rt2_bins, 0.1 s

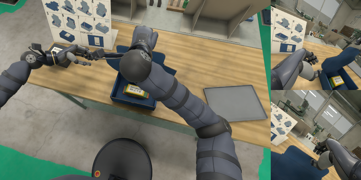R 581 18 1158, 43 5 -90, 90 9 43, 26, tips 15 27 125, 21 67 125, 4 68 126, -12 68 122, -27 70 109. L 543 253 1035, 3 -88 -47, -100 -3 0, 26, tips 15 -26 124, 21 -67 125, 4 -67 125, -13 -68 121, -27 -70 109. Base. Camera 254 -60 1527, 37 11 -92, 28 -96 -1

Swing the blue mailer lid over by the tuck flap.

0 129 128 120 127 131 128 186 128 128 128 128 128 128 128 128 128 128 128 128 128 128 128 128 128 128 128 128 128 186 128 128 128 128 128 128 128 128 128 128 128 128 128 128 128 128 128 128
